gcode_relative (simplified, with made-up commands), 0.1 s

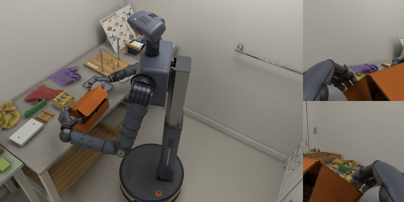R 453 -136 110, 38 70 -61, 87 -4 49, 43, tips 18 19 124, 21 76 125, 4 77 126, -13 77 122, -27 78 110. L 497 116 141, -9 -78 -62, -73 48 -49, 44, tips 15 -18 124, 21 -77 126, 4 -77 125, -12 -77 122, -27 -79 109. Base. Camera -74 1093 1312, 7 -71 -70, -99 -14 4

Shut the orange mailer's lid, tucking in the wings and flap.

T1 G91 G1 X0.0 Y0.0 Z0.0 A0.0 B0.0 C0.0 S41.2
T1 M100 (thumb) -1.2 -0.9 0.0
T2 G91 G1 X-0.1 Y-0.4 Z-0.1 A0.0 B-0.1 C-0.2 S41.3
